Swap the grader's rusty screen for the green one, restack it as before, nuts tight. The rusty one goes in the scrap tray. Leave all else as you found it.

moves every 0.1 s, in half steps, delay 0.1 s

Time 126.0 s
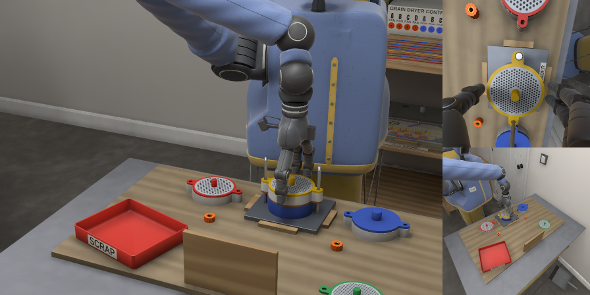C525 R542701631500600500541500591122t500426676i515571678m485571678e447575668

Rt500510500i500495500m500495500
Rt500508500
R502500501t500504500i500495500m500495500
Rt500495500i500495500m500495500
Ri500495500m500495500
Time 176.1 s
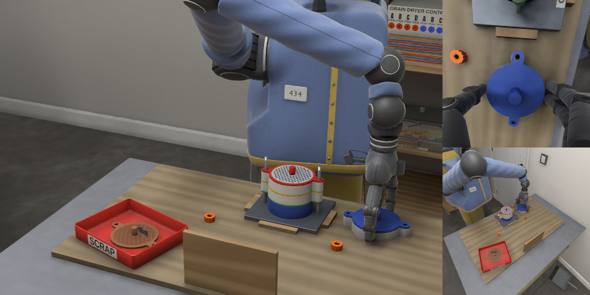C525 R589713611500600500541500591112t500434676i515567678m485568678e493584643

Ri500495500m500495500
Ri500494500m500495500
Rt500502500i500494500m500495500
Rt500503500i500494500m500495500
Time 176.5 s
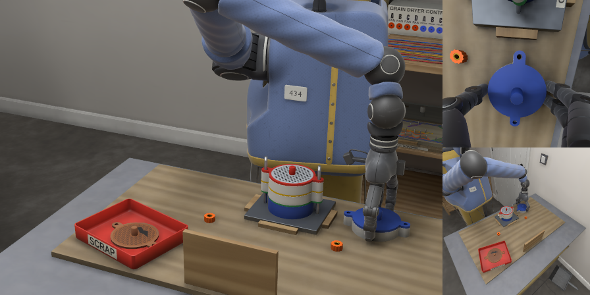C525 R589713611500600500541500591106t500434676i515562678m485563678e493584643

Rt500499500i500500501m500495500
Rt500503500i500497500m500498500
Rt500510501i500493500m500494500
Rt500517501i500488500m500490501
Rt500517500i500488500m500488500
Rt500518500i500486500m500487500
R502498501502500500500
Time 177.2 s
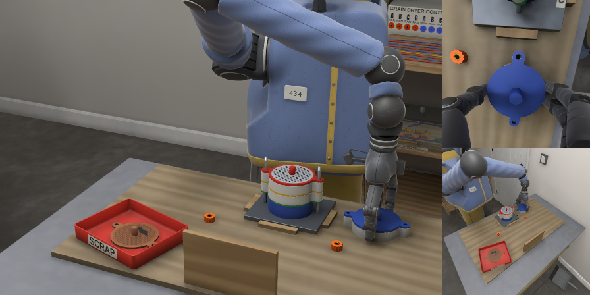C525 R589713611500600499541501591102t500436677i515560678m485560678e493584643

Ri500485500m500486500
hold
R500496502e500496502
R500488502
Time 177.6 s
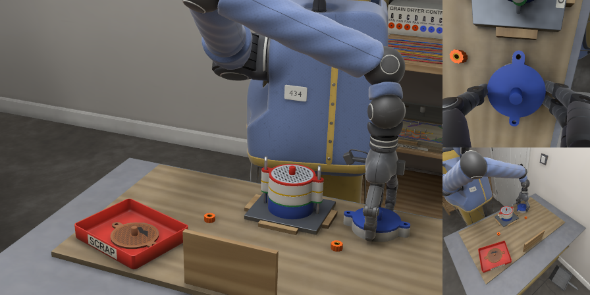C525 R589713611500600500541500591101t500436677i515560678m485560678e493584643

R502474501
R502450501
R499428502
R495410505e488452536
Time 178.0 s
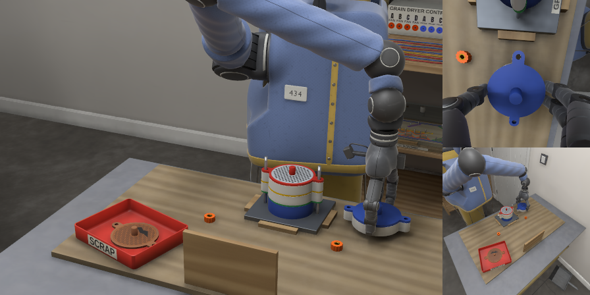C525 R589708611500600500541500591101t500436677i515560678m485560678e492581645

R490404509e486448543
R482400511e480450546
R474404512e472454548
R463408517e465456550
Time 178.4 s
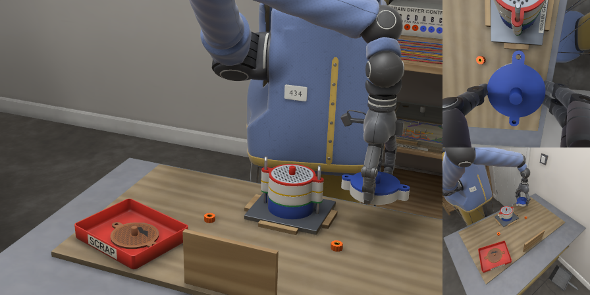C525 R586687612500600500541500591101t500436677i515560678m485560678e488569655

R452420522e454462550
R437434528e442468549
R424450533e429478548
R416470537e422488545
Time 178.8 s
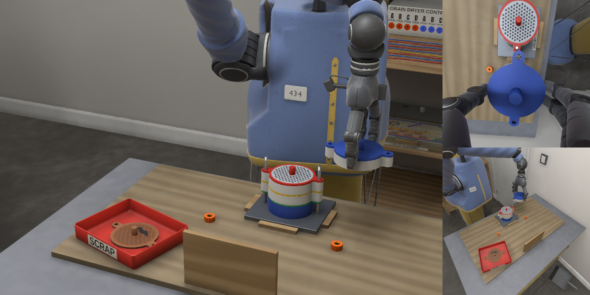C525 R573668617501600500541500591101t500436677i515560678m485560678e473559670

R413492539e419500540
R415510539e420510534
R416526537e421518529
R427536532
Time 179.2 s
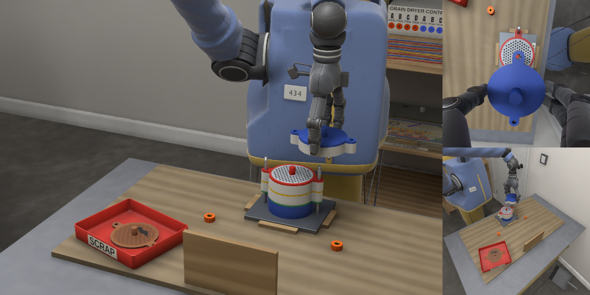C525 R553668626501600500541500591101t500436677i515560678m485560678e454561678

R444538526
R467532516
R487522507
R499510504
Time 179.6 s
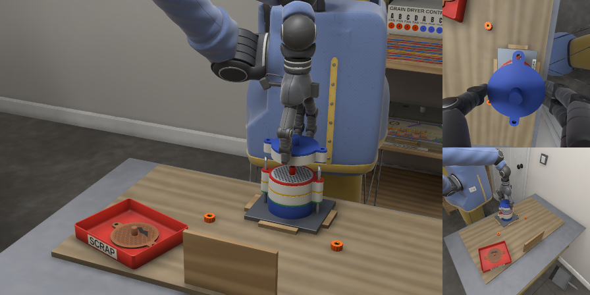C525 R543676630501600500541499591101t500436677i515560678m485560678e446565680

hold
R502498501
hold
hold
hold
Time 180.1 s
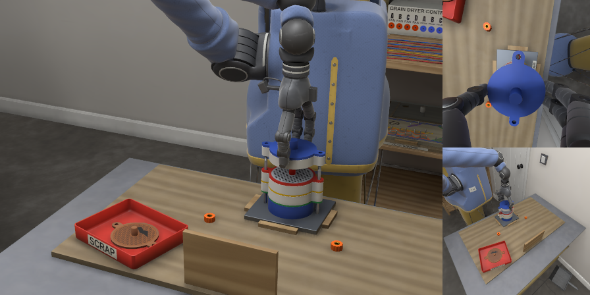C525 R542677630500600501541499591101t500436677i515560678m485560678e446565679

R502500501
R500504500498502500500
R500506500
R502506501
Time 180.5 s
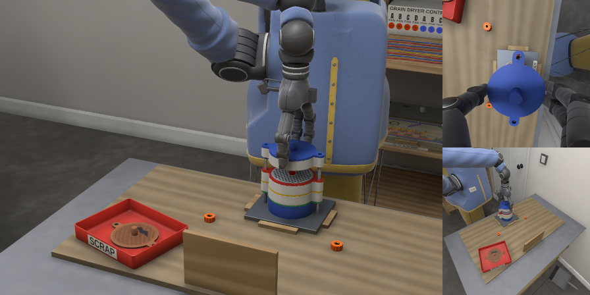C525 R542679630500600500542500591101t500436677i515560678m485560678e446566679

R502506501
R502506501
hold
hold
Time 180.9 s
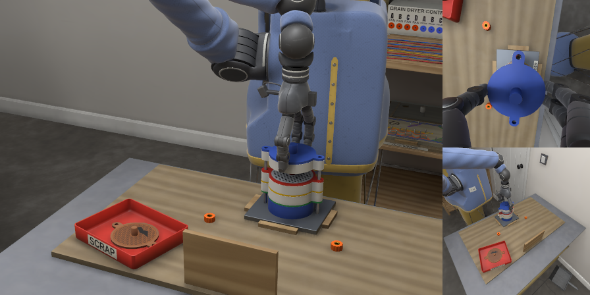C525 R542680630500600500542500591101t500436677i515560678m485560678e446567678

hold
R502506501
R502516501e501506494
R502522501
R502524501
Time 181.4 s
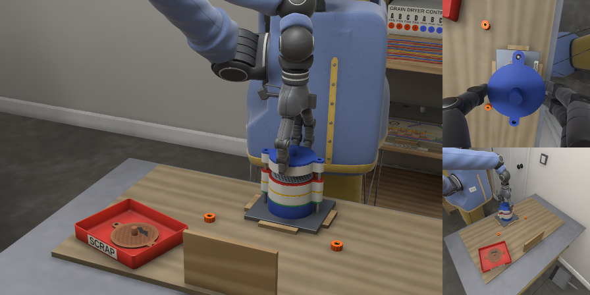C525 R542682630500600500542500591101t500436677i515560678m485560678e446567677

R502520501500502500500
R502512501
R502504501
hold
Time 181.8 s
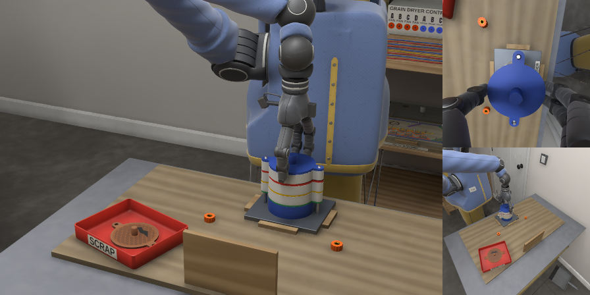C525 R542687630500600500542500591101t500436676i515560678m485560678e446569675

hold
R502500500t500513500i500489500m500490500
Rt500504500i500496500m500497500
Rt500499500i500501500m500501500
R502500501t500498500i500502500m500502500
Rt500497500i500503500m500503500
Rt500496500i500504500m500504500
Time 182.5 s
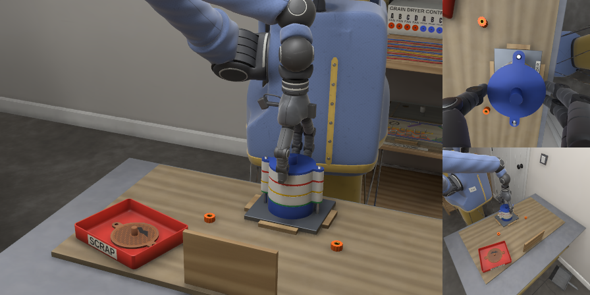C525 R542687630500600500542500591106t500434676i515563678m485563678e446570674

R502490501t500491500i500510500m500510500
R502478501t500493500i500508500m500508500
R502462501t500496500
R503454503e501478522
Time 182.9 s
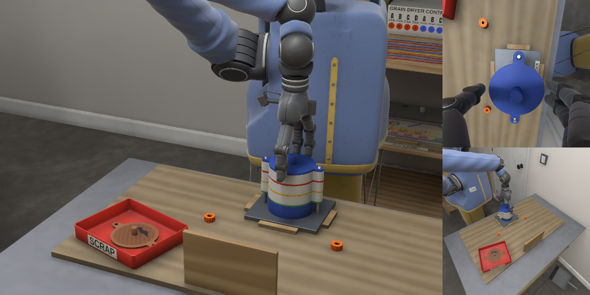C525 R542683630500600500542500591122t500426676i515571678m485571678e446568676

R503460503
R502472501
R502486500
hold
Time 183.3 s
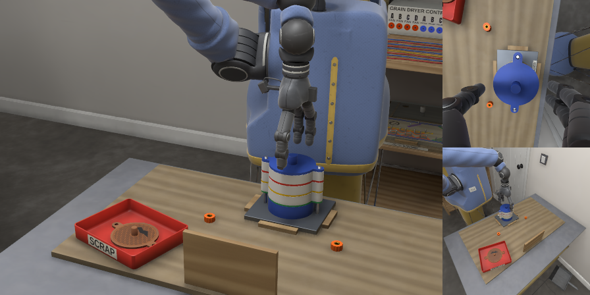C525 R542677630500600500542500591122t500426676i515571678m485571678e446565679

hold
hold
R499486502500496500500t500510500i500491500m500491500
R490476500500490500500t500513500i500488500m500488500
R466472496500484502500t500512500i500488500m500488500
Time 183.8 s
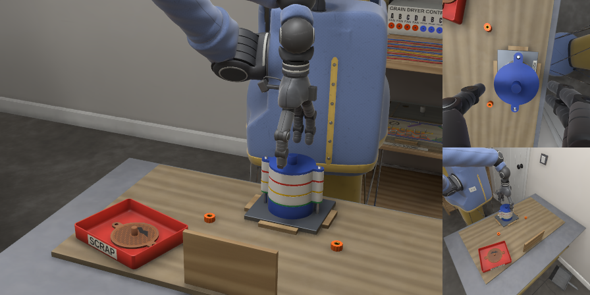C525 R541675630500600500540500592114t500431677i515567678m485567678e445564681

R440478490500478502500i500488500m500488500
R420496484500472500500t500504500i500488500m500488500e448508539
R406516484498468500500t500504500i500488500m500488500
R406532484499466502500t500507500i500488500m500488500
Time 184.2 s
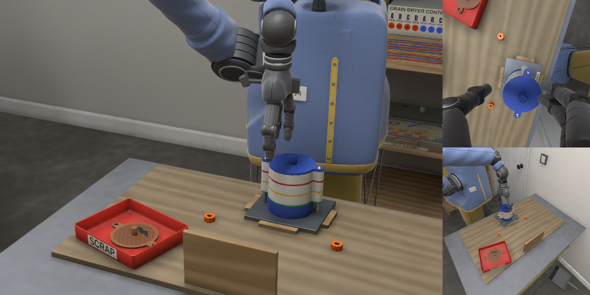C525 R529673628501600500525500597092t500440677i515554678m485554678e438564687

R412544484500466502500t500508500i500488500m500488500e449532518
R420554484500466502500t500509500i500488500m500488500e452534514
R424560485499466502500t500512500i500488500m500488500e452538507
R431570488499466502500t500512500i500488500m500488500e457542500
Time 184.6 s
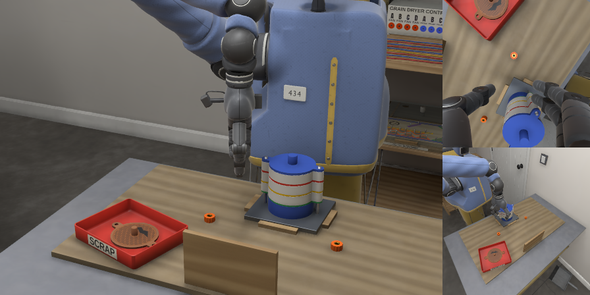C525 R507684623501600500496500600066t500450677i515538678m485538678e423573693

R442578491499468502500t500512500i500490500m500490500e462544495
R459580493499470502500t500512500i500495500m500495500e472544486
R474572496499474502500t500512500i500496500m500496500e479540482
R487554499499482502500t500503499i500497499m500497499e488530484
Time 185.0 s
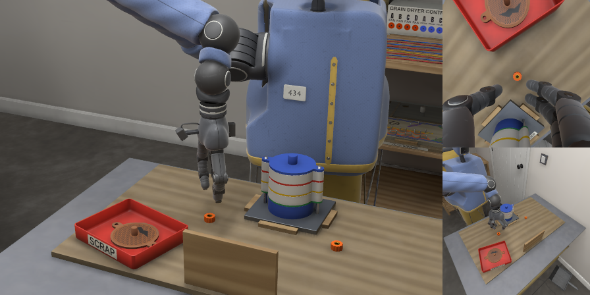C525 R495702621500600500472500596041t500465677i515528678m485528678e417582690

R498532500498488500500t500510497i500489497m500489497e491520490
R502512501t500502500i500499500m500499500e495510495
Rt500512498i500494499m500494499
Rt500499502i500505502m500505502
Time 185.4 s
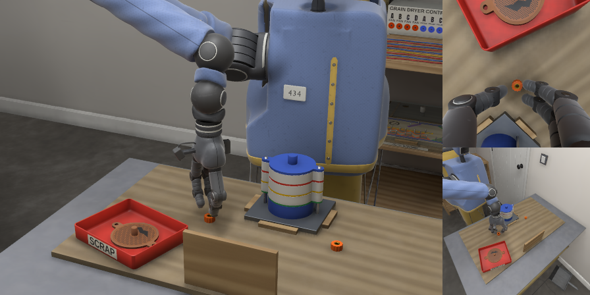C525 R493708621500600500465500594027t500473675i515522677m485522677e417584689

Rt500499501m500504501
R502498501
R502504501
R502510501
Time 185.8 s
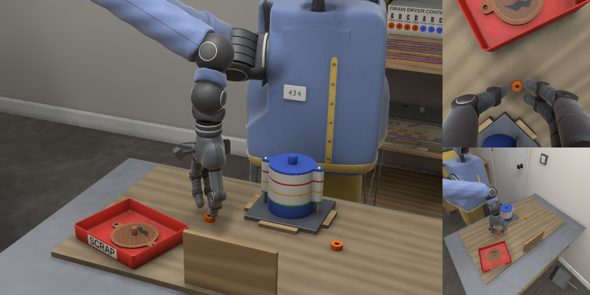C525 R493708621500600500465500594030t500473676i515525678m485525678e417584689

R502518501
R502522501
R502520501
R502514501
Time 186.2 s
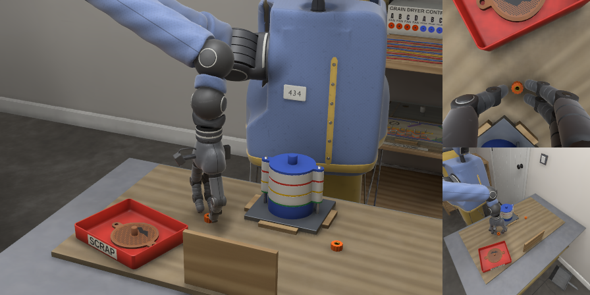C525 R494713621500600500465500594031t500473676i515526678m485526678e416587686

hold
hold
hold
Rt500504500i500495500m500495500
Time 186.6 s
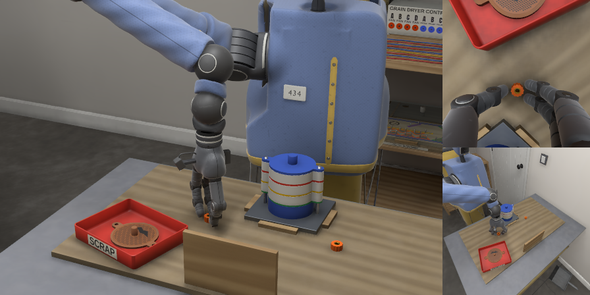C525 R494715621500600500465500594031t500473676i515526678m485526678e416587686

hold
Rt500504500i500495500m500495500
Rt500504500i500494500m500495500
Rt500504500i500495500m500495500
Rt500504500i500494500m500495500
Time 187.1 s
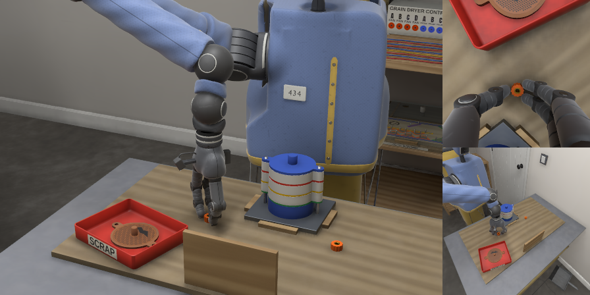C525 R494715621500600500465500594020t500478676i515520678m485520678e416587686

Rt500499500i500499500m500495500
Rt500502499i500497499m500498499
Rt500507497i500494497m500496498
Rt500512496i500492497m500494497
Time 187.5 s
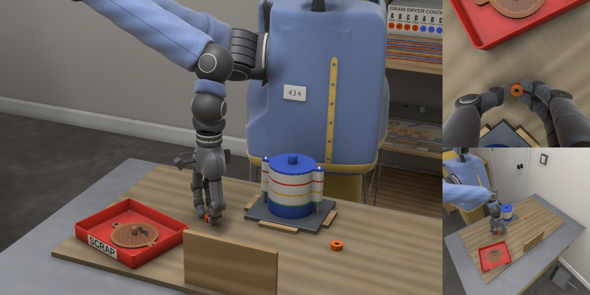C525 R494715621500600500465500594017t500478677i515518679m485517678e416587686

Rt500509497i500494498m500496498
Rm500496498
hold
Rt500508497m500495498
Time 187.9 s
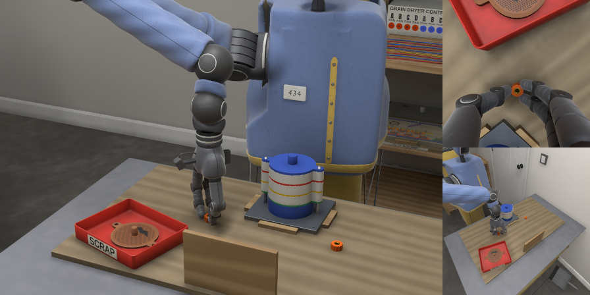C525 R494715621500600500465500594015t500480676i515517678m485517677e416587686

Ri500493497
R502492501500498500500t500509497
R502478501m500494498
R510460506500482500500e508478515
